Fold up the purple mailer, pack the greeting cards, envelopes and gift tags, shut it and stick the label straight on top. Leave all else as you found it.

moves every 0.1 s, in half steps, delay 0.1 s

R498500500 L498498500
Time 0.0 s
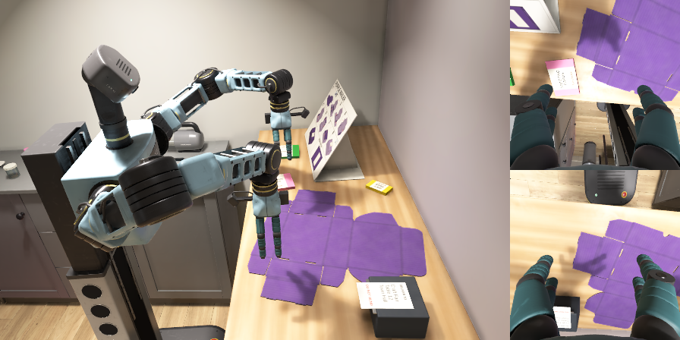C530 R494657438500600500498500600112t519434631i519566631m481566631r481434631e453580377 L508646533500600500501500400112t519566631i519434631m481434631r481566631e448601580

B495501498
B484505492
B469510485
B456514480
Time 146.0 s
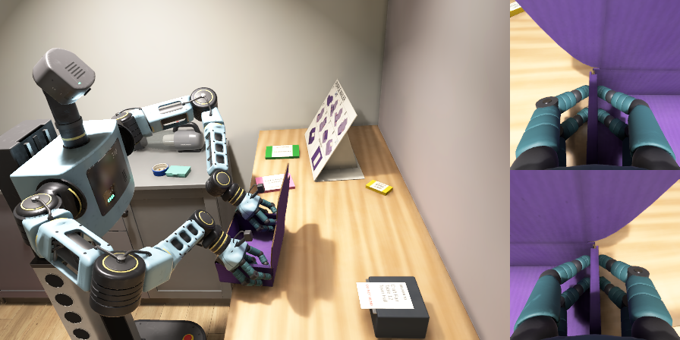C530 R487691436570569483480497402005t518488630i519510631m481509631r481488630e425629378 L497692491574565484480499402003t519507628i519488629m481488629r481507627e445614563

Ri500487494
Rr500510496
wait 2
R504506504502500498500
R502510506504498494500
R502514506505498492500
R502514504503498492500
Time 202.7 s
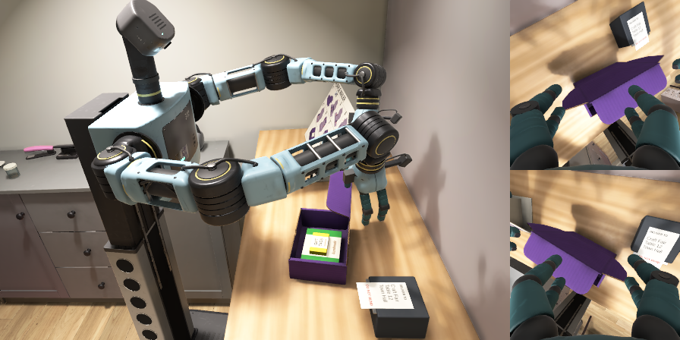C530 R551633435505593536519535408090t519447631i519553632m481553631r481446632e475590390 L562633484489593465444465425091t518554631i519446631m481446631r481553631e507587550

hold
hold
R492522502498500508500 L494522502502504506500
R488544502498500514500 L492544502504506510500r500501500
R486562502498498518500 L488564502508508514500
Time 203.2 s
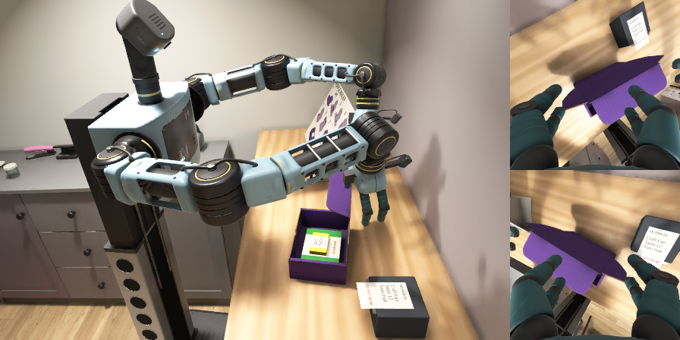C530 R550634435505593536519535408090t519447631i519553632m481553631r481446632e475591390 L562634484488593465444465425091t518554631i519446631m481446631r481553631e507588549

R486568502500498518500 L488570500508508514500
R484570502500498514500 L484570502508506514500
R480566504500500512500 L480564504506502510500
R476550505498508510500 L476550507504492510500
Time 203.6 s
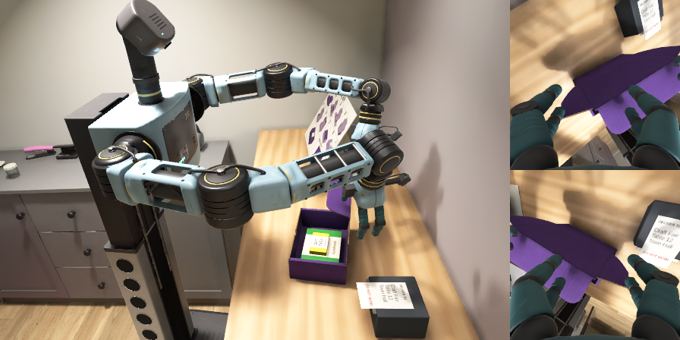C530 R549645435495593536516536408090t519447631i519553632m481553631r481446632e477595393 L560645484479593470443464426091t518554631i519446631m481446631r481554631e508593544

R472534507500518512500t499502500i500498500m500498500r500503500 L474532509504482510500t500497500i500503500m500503500r500496500
R474520507500526512500t499505501i500493501m500492501r500508501 L474518507504474512500t500494501i500510501m500510501r500489502
R476514509504528514500t500512501i500482501m500481501r500519502 L476510505502470514500t500486501i500523501m500523501r500476502
R480508506504530514500t500521500i500468498m500467498r500534499 L478508503502470514500t500477499i500536497m500536497r500461498
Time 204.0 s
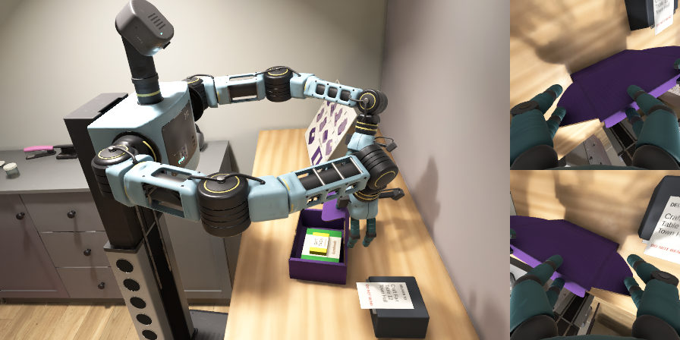C530 R544651436491593537507538408087t518449631i519551632m481552631r481446631e476599391 L557651485476592471451462421086t518551632i519449631m481449632r481554631e508596546

R482506508506528512500t500523498i500466495m500465495r500538496 L480508502500472514500t500475497i500537493m500538493r500457494
R482506508508528512500t500525495i500466490m500463490r500543491 L480508502496474514500t500478495i500529491m500533491r500460491
R482504512512526510500t500494499i500513500m500508499r500496499 L480506498492474514500t500508500i500483501m500490499r500505499
R480500514516524508500m500516500r500481501 L476502497490476514500m500482500r500519500
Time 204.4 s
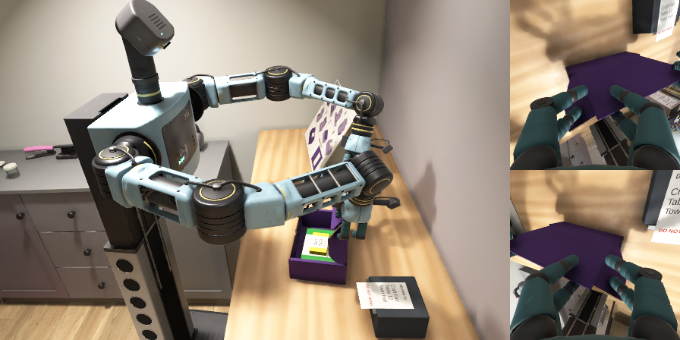C530 R542653437491591542490541409027t518474630i519517629m481527631r481477630e474600388 L554652485473590467467459415022t518525630i519486627m481475631r481523630e508597551

R478500516518522504500t500493502i500517504m500512502r500481503 L474500497486476512500t500507502i500482504m500487501r500518503
R474504521520522498500t500497501i500509501m500509500r500484500 L468504491480478508500t500503500i500491500m500490500r500515500e491508548
R469510529522520492500t500504500i500499500r500499500 L460510487476478503500t500496500i500501500m500497500r500501501e483510564
R459516533518516480500t500504499i500491498m500491499r500509499e449516447 L450516489476482491500t500496500i500509499m500509500r500491500
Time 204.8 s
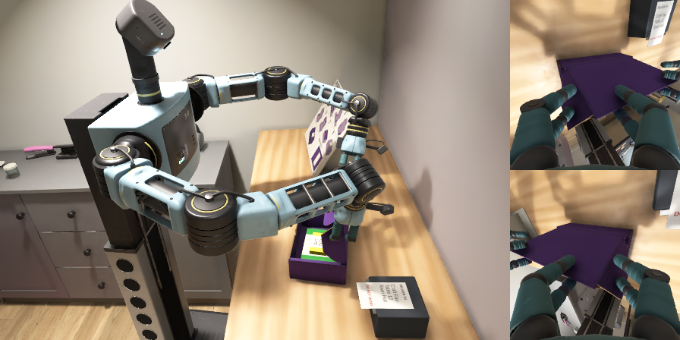C530 R539653439495586551478548415051t518466631i519533631m481540631r481463631e470602383 L550653484472586457481451415051t518534631i519467631m481460631r481537631e507598558

R449520533511512470500m500487500r500514499 L440520495477488477500t500495499i500510499m500514500r500487499
R443524527503508460500i500491499m500486500 L436524501481492466500t500496499i500509499m500515500r500487499
R439528525497502456500 L434530503483496458500i500510499
R441532525493500454500 L436536503485500456500
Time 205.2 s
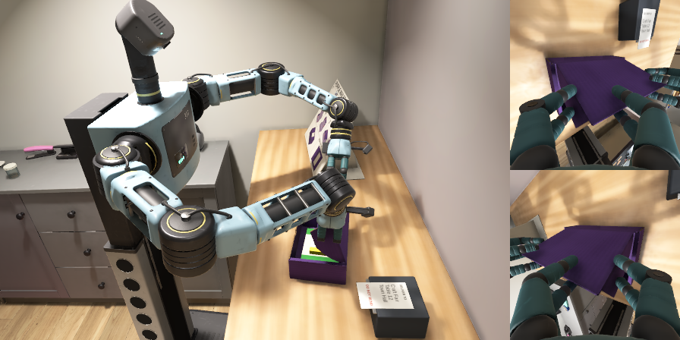C530 R532656443511582556479557420048t519470630i519533630m481538631r481467631e460604373 L542655484485582445482443420047t518530630i519467630m481463631r481534631e502598572

R443538523493498454500 L440538503485500456500
R447544523493498454500 L444544503485500458500
R451544523495498458500 L448544503485500460500
R464532521497498470500 L460532499487502474500
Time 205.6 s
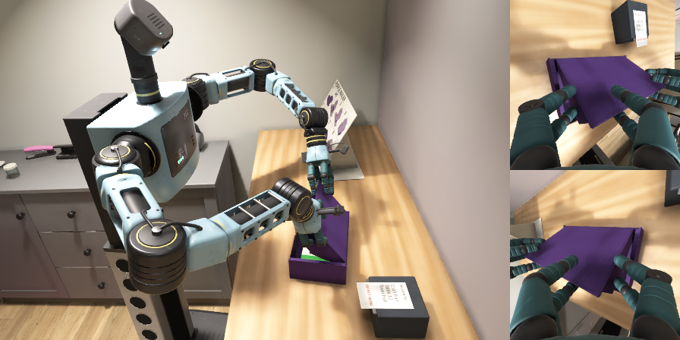C530 R524661445533580550494555417047t519470630i519533630m481536631r481471630e450605366 L534661486507580440467445423046t518529630i519467630m481465631r481533631e494599584

Lt500502501i500502501m500504500r500499500
R490508514t500499501i500497501m500495500r500497501 Li500503501r500499500
Ri500496501r500495501 Li500504501m500505500
Ri500494501m500494500 Li500507501m500507499
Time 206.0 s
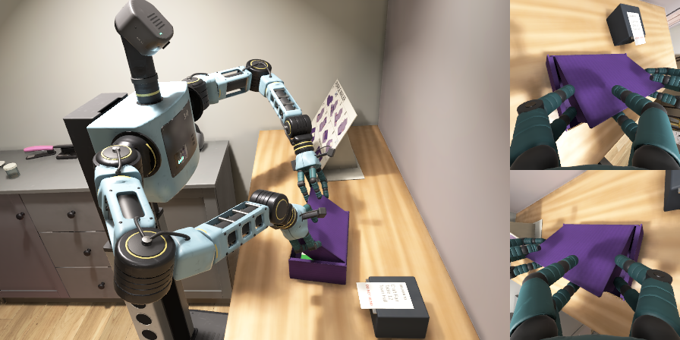C530 R520664446544576548502553415049t519470630i519535631m481535631r481473630e446606365 L530665487517576437459447426050t518531631i519464631m481465631r481531631e491600588

Rm500492500r500494501 Li500509501m500508499
R492514510502498494500i500491500m500491499 L488512494496498496500i500510501m500509499r500501500
R480530510496498482500i500490500m500490499 L476528499496496482500i500511501m500510499
R470540511487502476500r500495500 L466538503499494474500m500509499r500502500
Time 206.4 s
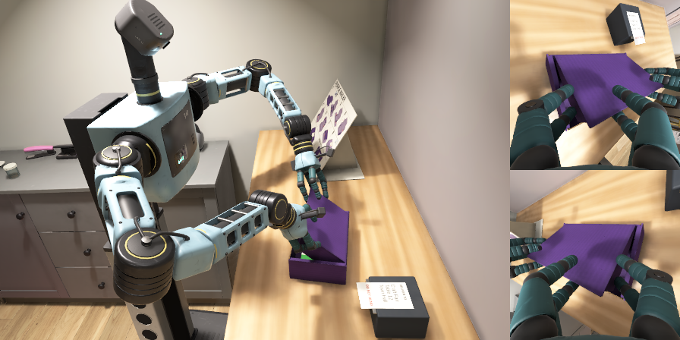C530 R520665447545576548502552415052t518469631i519537631m481536632r481470631e445606364 L529665487517576437459447426051t518531631i519464631m481465631r481530631e491600589

R470538511476508481500i500490500m500491499r500496500 L466536505509490472500i500510500
R474528509468516489500t500495500i500496501m500497500r500491500 L472526505521484476500t500505500i500505500m500502499r500506500
R478520506464522495500m500500499e543520523 L478518504530478479500m500500499r500507500
R480516504462526499500t500494500i500499500m500503500r500491499e557518533 L480514504534474481500t500506500i500502499m500497500r500508500
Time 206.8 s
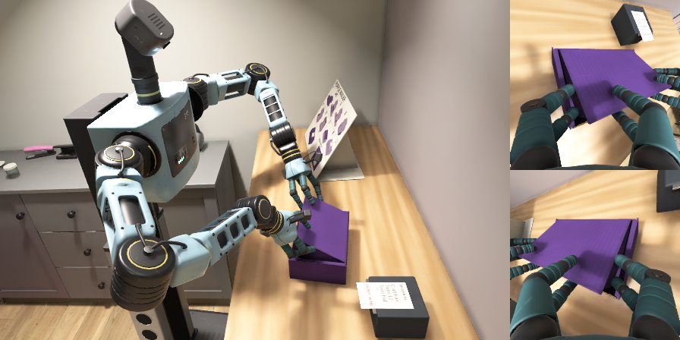C530 R515671447554576537505541409050t518468631i519535631m481531631r481465631e444611365 L525671488532575442455458421050t518532631i519465632m481469631r481533631e489604590

R480514504460526501500m500504500r500497500e567518542 L482514504536472485500t500504500m500497500r500506500
R482514504464524511500t500497500i500502500m500503500r500501500e569514546 L484514502536474493500t500503500i500497499m500496500
R484514502469520523500t500498500i500504500m500504500r500504500 L486514502536478507500t500502500i500495499m500496500
R486514502477516535500t500498500i500504500 L488512500536484519500i500495500
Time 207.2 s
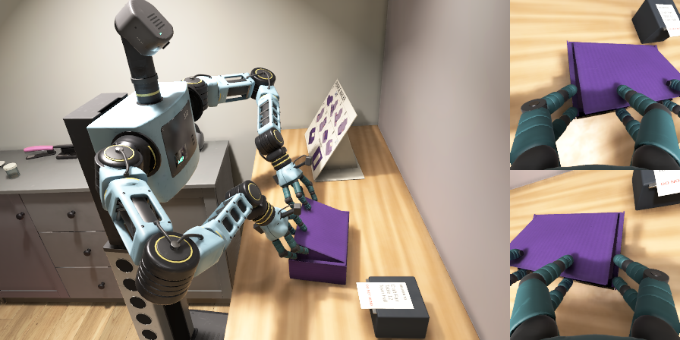C530 R512673447557581513491521403055t519463631i519533632m481535631r481459631e454614371 L522673490545581463465478409055t519538631i519467631m481465631r481540631e494607583

R490512502481514542500 L490512500535488529500t500501500r500501500
R492512502485510546500i500502499 L494510498535490535500r500499500
R496510504489508548500t500501500 L494510498531490537500
R496510502493506548500 L496508498527494541500t500499500r500497500
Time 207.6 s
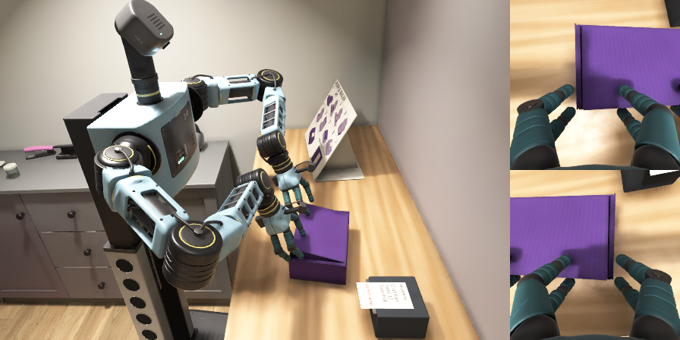C530 R510676447539592498480507402061t519460631i519537632m481537631r481461631e463613377 L520676490536592483474492404061t519540631i519463631m481463631r481542631e500606574

R498510502501504548500t499502500 L498508498521496544500t500497500i500504500m500504500r500496500
R500512500507502548500t499502500 L500510498517500546500t500493500i500509499m500509500r500491500
R502514500509500548500t499502500 L502514498513500548500t500499500i500499500m500499500r500499500
R502514500509500540500t500502500 L502512498509500540500
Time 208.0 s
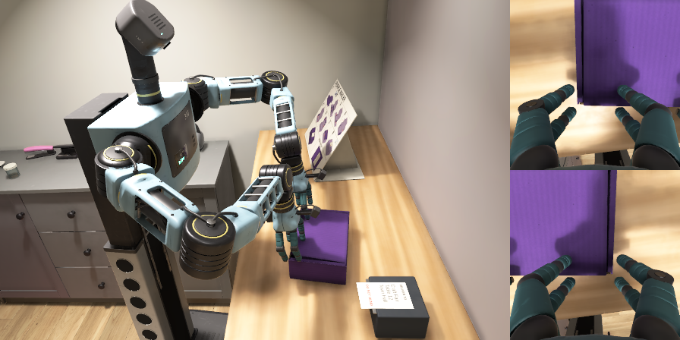C530 R509678448512599497477500403061t518461631i519538631m481537631r481462631e468613382 L520678490512599497477500403056t519537631i519465631m481465631r481538631e504606566

Rt500502500
Lt500503500
hold
hold
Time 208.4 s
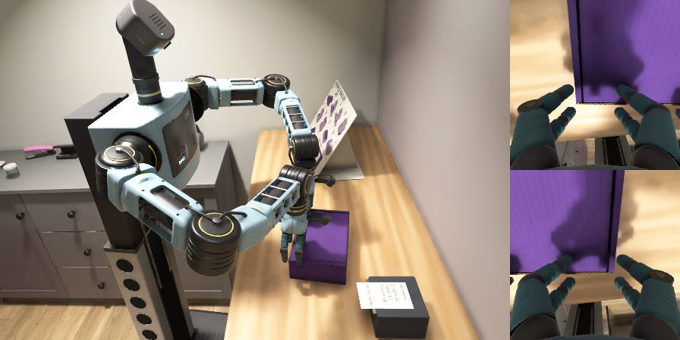C530 R510680448495600501477500403059t518462631i519538631m481537631r481462631e469614385 L520679490495600501477500403058t519537631i519463631m481463631r481538631e505607562

hold
R500472498 L500470498
R502448494502500498500t500507500i500494500m500494500r500506500 L504444496500502500500t500494500i500506500m500506500r500494500
R508440482520504490500t500512500i500488500m500488500r500512500 L508440494500516498500t500488500i500512500m500512500r500488500
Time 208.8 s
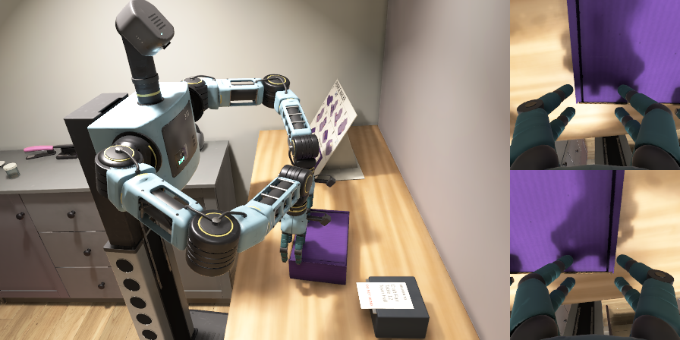C530 R509679448494600501477500403059t518463631i519538631m481537631r481462631e469614385 L520679490495600501477500403060t519539631i519462631m481462631r481538631e505607562

R511456468542510483500i500488500r500512500 L512458492502532498500t500488500i500512500m500512500r500488500
R517472454559514475500t500503499i500494499m500494499r500506499 L516476488502542496500t500488500i500512500m500512500r500488500
R521484446567516470500t500512497i500481495m500481495r500519495 L520486482502548496500t500488500i500513500m500512500r500488500
R523490441569516468500t500503499i500495499m500495499r500505499 L522492482502550494500t500488500i500513500m500511500r500488500
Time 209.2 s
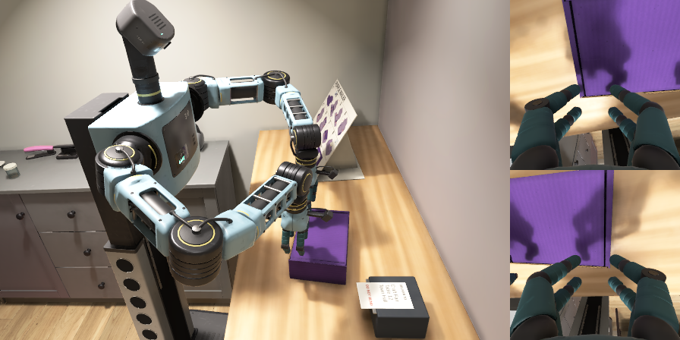C530 R512671444502598519474519405038t518473631i519527631m481527631r481472631e461612375 L522671489496600502464500407037t519526631i519473631m481474631r481527631e506603561

R523492441571516468500t500511498i500485496m500485496r500515496 L522494484502550494500t500488500i500513500m500511500r500488500e505488478
R525494441571518468500t500496502i500506502m500506502r500494502 L522496486500550494500t500497499i500505498m500504499r500495499
R525496443571518468500m500507502 L524494485500550494500t500489495i500518492m500517493r500483493
R527498441571520468500i500509503 L524496483500550494500t500497500i500503500m500504500r500496500
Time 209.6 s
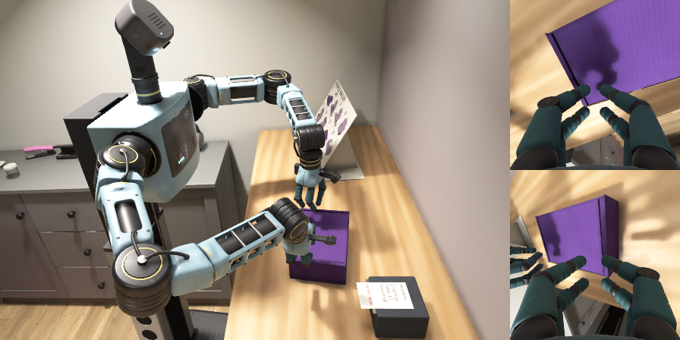C530 R516669436521581555473559424019t518481629i519516628m481516628r481483628e441614364 L526670486500600503439502420010t519513631i519487631m481485631r481514631e507602557

R527498441569520468500 L524494483500550494500
R527500443565524469500 L524494483500548494500t500503502i500498502m500498502r500502502
R525502447559530469500 L524494483500550494500t500491496i500515493m500515494r500485493
R523504453541546477500 L524494485500550494500t500501500i500499500m500499500r500501500
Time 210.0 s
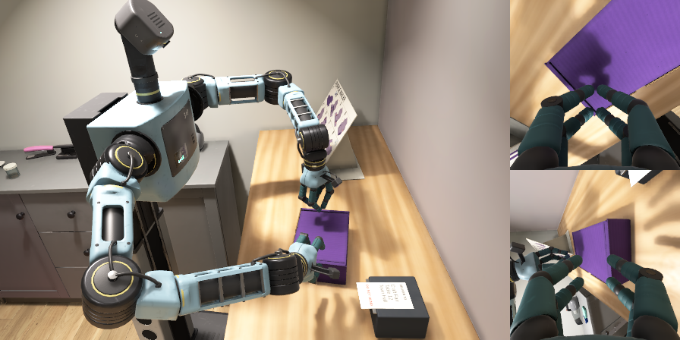C530 R521668427539549578479587456033t518475631i519524631m481525631r481475631e429618362 L530669483504600503419505441003t519510631i519491630m481490630r481510630e507601554

R521506462522562488500 L522496486500550494500t500495498i500507497m500506497r500493497
R517506468506574496500 L522494486502550494500t500502502i500494502m500496502r500504502
R515506472500578500500 L522494488502548494500
R513508474498580504500 L524494485500550494500
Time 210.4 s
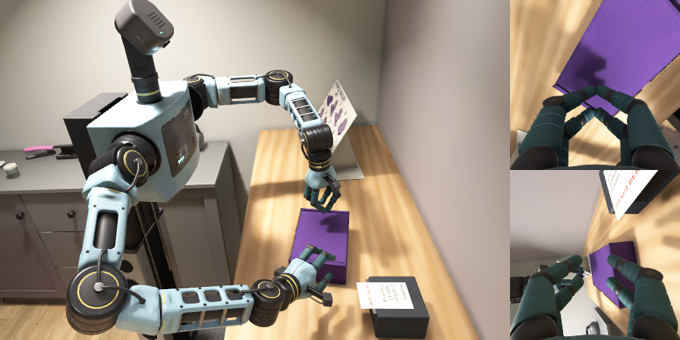C530 R525668419566530569479595478033t518475631i519525631m481525631r481475631e421621362 L534668480507600502406508466000t519508630i519495629m481493629r481507629e508600551

R513510474500580504500 L524496485500550494500
R515510476500580504500 L526496485500550494500i500499501
R515508474500580504500e483590544 L524496485500550494500
R517514476498578502500e497600556 L524494485500550494500
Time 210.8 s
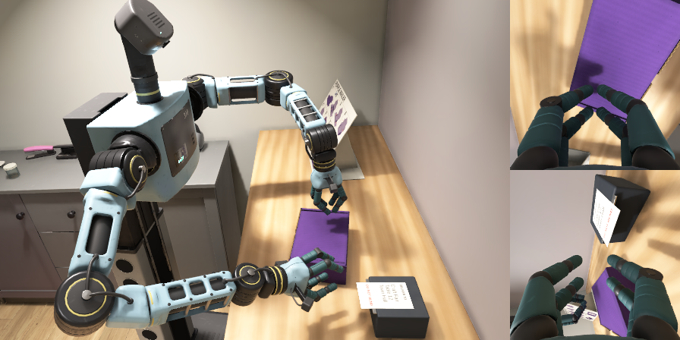C530 R529670414588532534470595489033t518475631i519525631m481525631r481475631e415627364 L539668477511599500401511494004t519510631i519490631m481490631r481510631e508600549

R519522478498570502500e510604568 L522494486500546494500
R524538485500550502500 L516494490500532496500
R526550493 L508498496500518498500
R520542502
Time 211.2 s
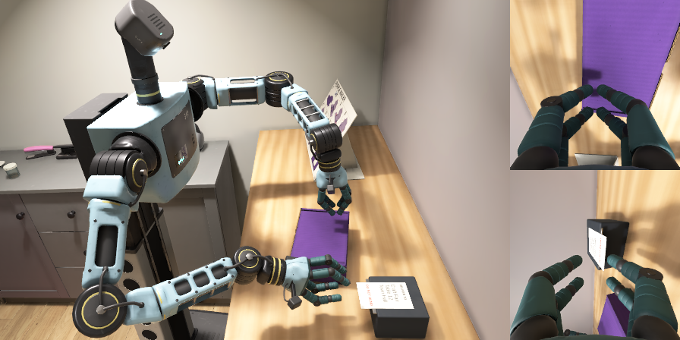C530 R533673408594534497466594500033t518475631i519525631m481525631r481475631e415642373 L543667474513599497403513520004t519510631i519490631m481490631r481510631e508600547

R510524504
L496498502
L496498502
hold
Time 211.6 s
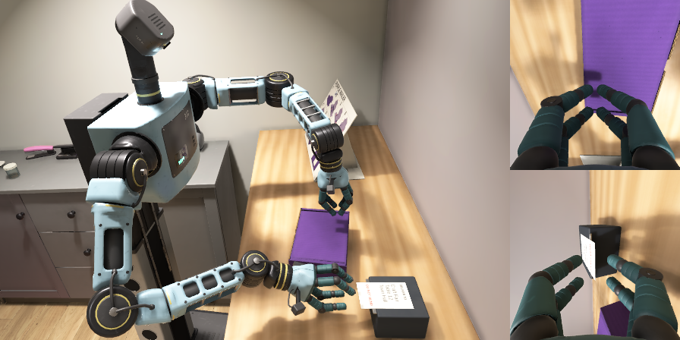C530 R535679408594534493466594503033t518475631i519525631m481525631r481475631e416646378 L543667474513599497404514523004t519510631i519490631m481490631r481510631e508600547

hold
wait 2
R500496502
hold
hold
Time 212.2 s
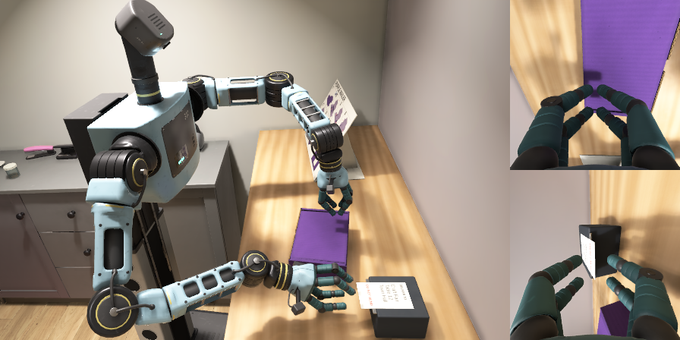C530 R535679408594534493466594503033t518475631i519525631m481525631r481475631e416647378 L543667474513599497404514523004t519510631i519490631m481490631r481510631e508600547

hold
R518508502
R538514499
R554514499498498500500
R556508499
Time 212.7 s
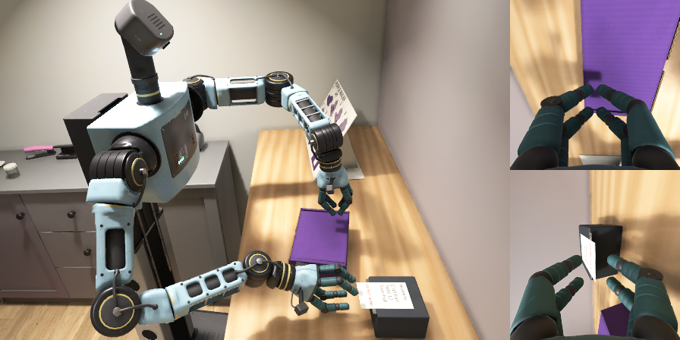C530 R538680408594534493466594503033t518475631i519525631m481525631r481475631e419648379 L543667474513599497404514523004t519510631i519490631m481490631r481510631e508600547

R540502499
hold
hold
hold
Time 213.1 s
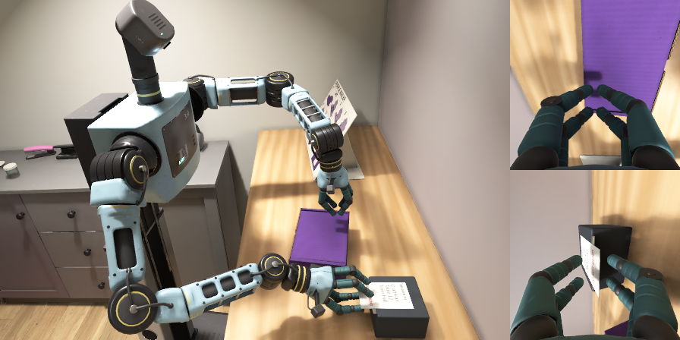C530 R546681408594534493466594502033t518475631i519525631m481525631r481475631e425649381 L543667474513599497404514523004t519510631i519490631m481490631r481510631e508600547

hold
Rt500505500i500495500m500496500r500504500
hold
Rt500505500i500495500m500496500r500504500
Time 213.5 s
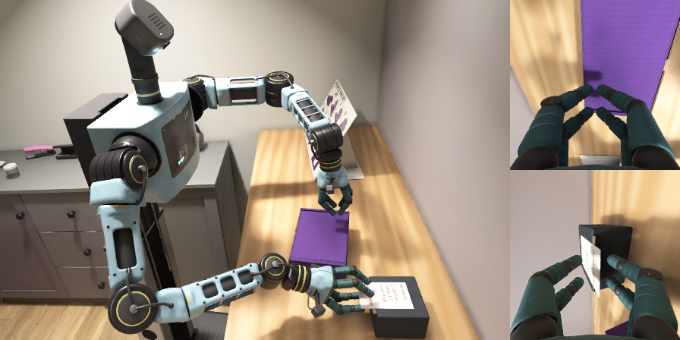C530 R546681408594534493466594502032t518476631i519524631m481524631r481475631e425649381 L543667474513599497404514523004t519510631i519490631m481490631r481510631e508600547

Rt500505500i500495500m500496500r500504500
Rt500505500i500495500m500496500r500504500
Rt500505500i500495500m500496500r500504500
Rt500505500i500495500m500496500r500504500
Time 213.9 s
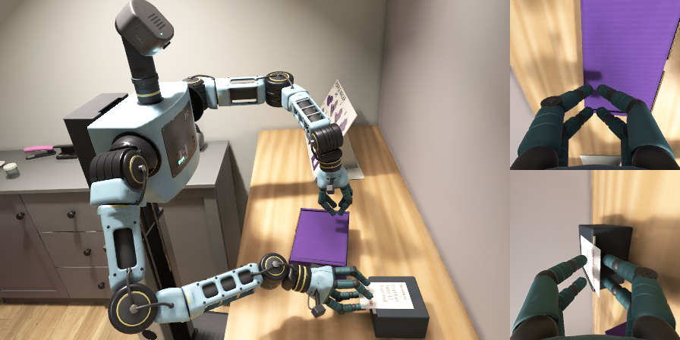C530 R546681408594534493466594502019t518483631i519518631m481520631r481480631e425649381 L543667474513599497404514523004t519510631i519490631m481490631r481510631e508600547

Rt500505500i500495500m500496500r500504500
Rt500505500i500495500m500496500r500504500
Rt500505500i500495500m500496500r500504500
Rt500505500i500495500m500496500r500504500
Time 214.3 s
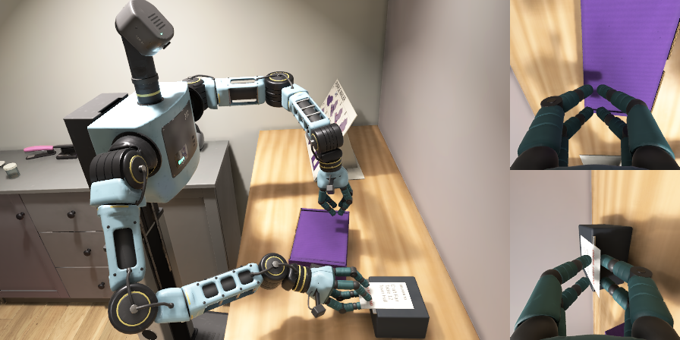C530 R546681408594534493466594502008t518489631i519512631m481515631r481485631e425649381 L543667474513599497404514523004t519510631i519490631m481490631r481510631e508600547

Rt500505500i500495500m500496500r500504500
Rt500504500i500495500m500501500r500499500
Rt500502499i500497499m500498499r500502499
Rt500506497i500491496m500492497r500508497
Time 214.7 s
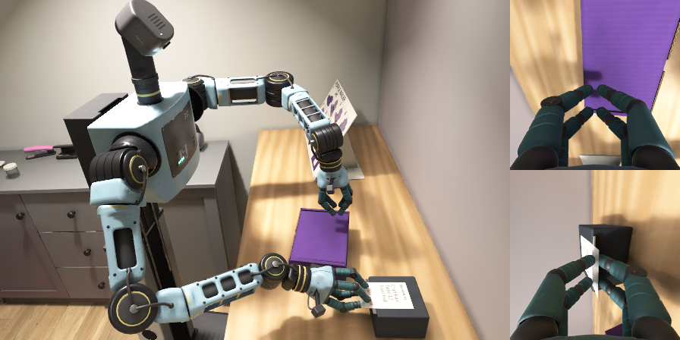C530 R546681408594534493466594502000t518493632i519508632m481511631r481489631e425649381 L543667474513599497404514523004t519510631i519490631m481490631r481510631e508600547

Rt500509495i500485492m500486494r500514494
Rt500510495i500485492m500486494r500514494
Rm500490495r500509496
Rm500491496
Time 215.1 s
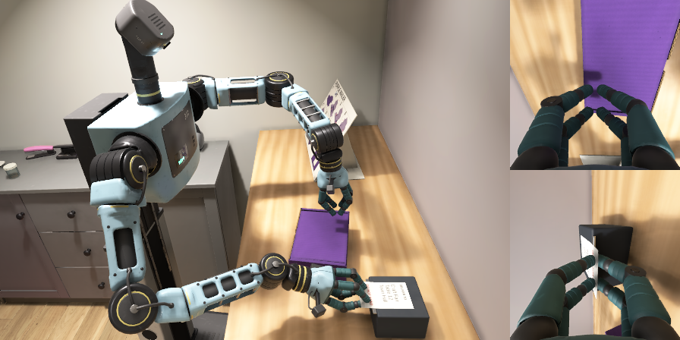C530 R546681408594534493466594502000t518494631i519507631m481507629r481494629e425649381 L543667474513599497404514523004t519510631i519490631m481490631r481510631e508600547

hold
hold
R490476500502500500500 L496498500
R478452501
R456422503502502498500
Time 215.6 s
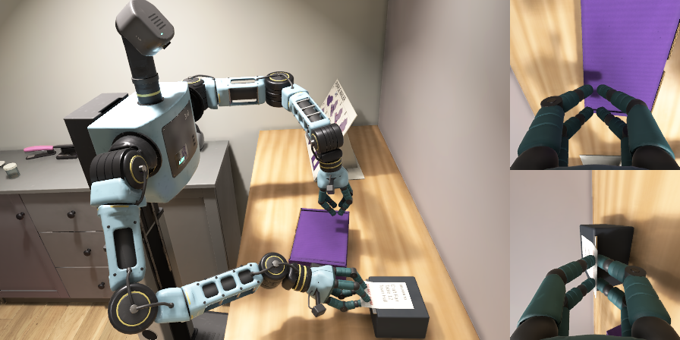C530 R546680407594534494466594502000t518495631i519506631m481506629r481494629e425649380 L543667474513599497404514523004t519510631i519490631m481490631r481510631e508600547

R438404509
R435410529500502500500
R441428553500504502500
R452456587500508504500
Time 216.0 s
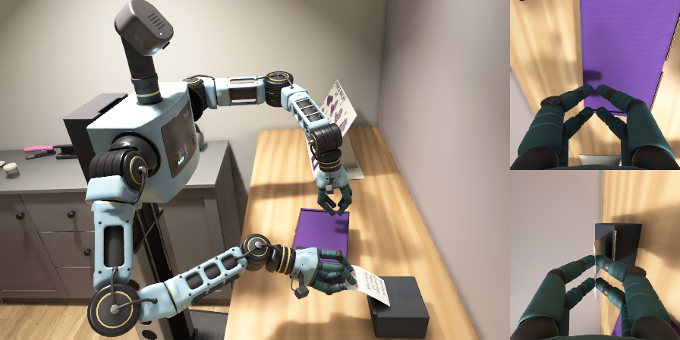C530 R536666410594534493466594503000t518495631i519506630m481506629r481494629e420642374 L542667474513599497404514523004t519510631i519490631m481490631r481510631e508600547

R459478611500510504500
R463490629500512504500
R465494635500512504500e534582603
R465496637502512504500
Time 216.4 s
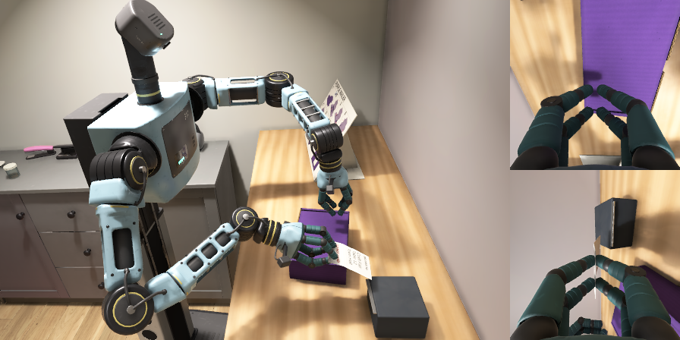C530 R530662427592537487464593505000t518495631i519506630m481506629r481494629e422649380 L543667474513599497404514523004t519510631i519490631m481490631r481510631e508600547

R467496637502512504500
R467498633502512504500
R471500625500510504500
R478512605500506504500
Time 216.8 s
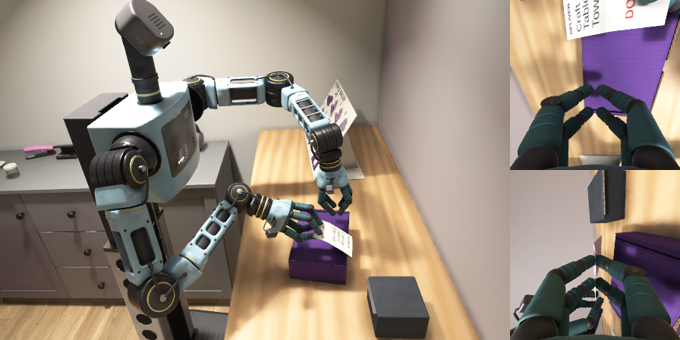C530 R524662449590539481462592509000t518495631i519506630m481506629r481494629e428660399 L543667474513599497404514523004t519510631i519490631m481490631r481510631e508600547

R488522580
R495522548
hold
hold
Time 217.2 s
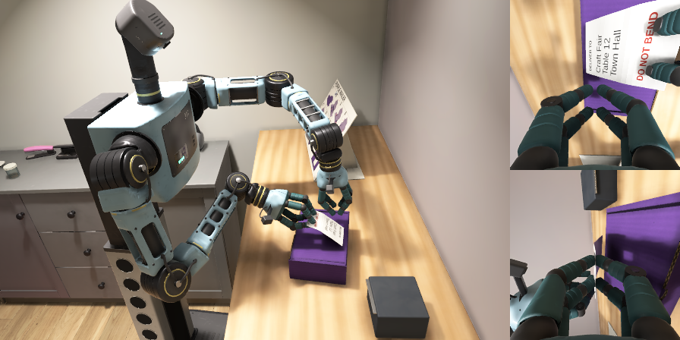C530 R523665462589540479461592509000t518495631i519506630m481506629r481494629e432664412 L543667474513599496404514523004t519510631i519490631m481490631r481510631e508600547

hold
hold
hold
hold
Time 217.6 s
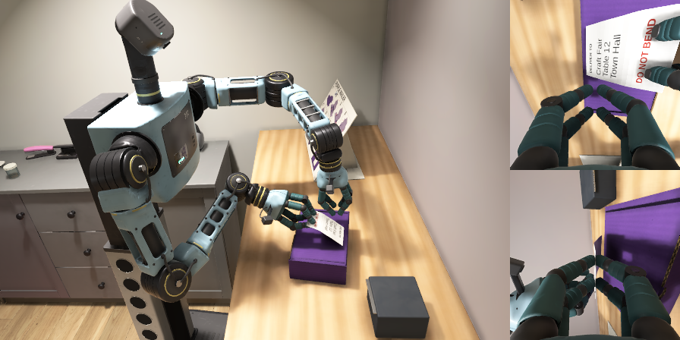C530 R523665462589540480461591509000t518495631i519506630m481506629r481494629e432664413 L543667474513599496404514523004t519510631i519490631m481490631r481510631e508600547

hold
R498500498
R496500498500502500500
hold
R498500500
R498500500
hold
R498502500
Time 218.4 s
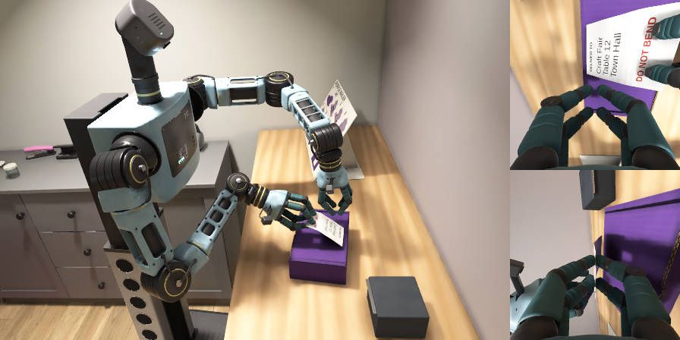C530 R523666462589541479461591510000t518495631i519506630m481506629r481494629e432664413 L543667474513599496404514523004t519510631i519490631m481490631r481510631e508600547

R494512502
R490524502500502500500 L496500494
R486534504 L491504464502500504500
R486538504 L484510432502502508500
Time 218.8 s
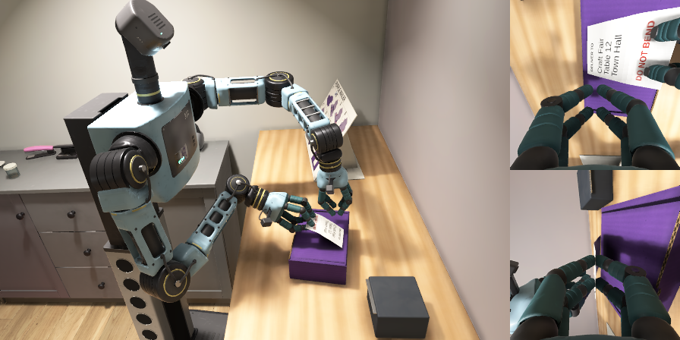C530 R522668462589541478461591510000t518495631i519506630m481506629r481494629e431664413 L543667474513599497404514523004t519510631i519490631m481490631r481510631e508600546

R484538502500502500500 L480520414502502510500
R484536502 L480528414502502512500
R486526502 L485544438502502510500
L489554466502502508500
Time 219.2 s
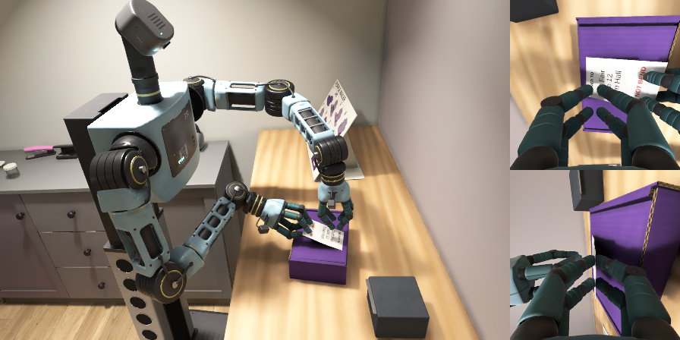C530 R520674462589541477461591510000t518495631i519506630m481506629r481494629e428665413 L540670461507600498403507524004t519510631i519490631m481490631r481510631e507603533

L494552488
L496544500500500502500
R500500500 L496534502
R502502500 L496528502
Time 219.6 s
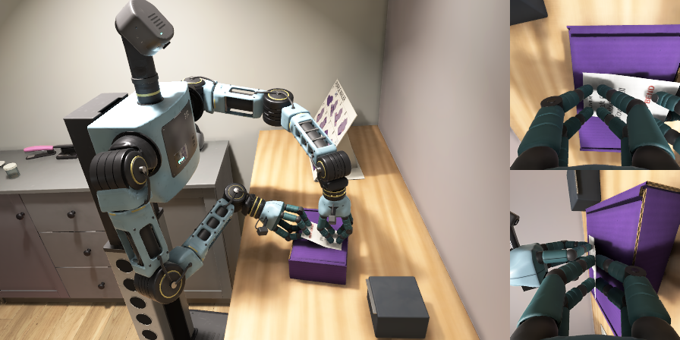C530 R519675463588541477461591510000t518495631i519506630m481506629r481494629e428665413 L539679458503600499403504524004t519510631i519490631m481490631r481510631e506608527

L498522502500500500500
hold
Lr500502501
hold
